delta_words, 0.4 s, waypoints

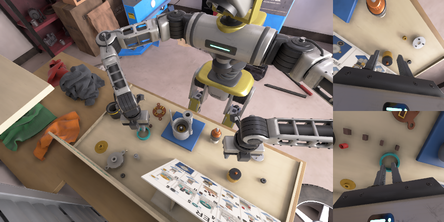R -194 680 356, 0 100 0, 100 0 -5, 16. L 182 626 197, 0 100 0, 100 0 -8, 50. Base. Camera 1586, -9 83 54, 99 11 0

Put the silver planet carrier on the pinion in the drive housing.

R right 0 L right 110 down 42 away 20 ccw 28
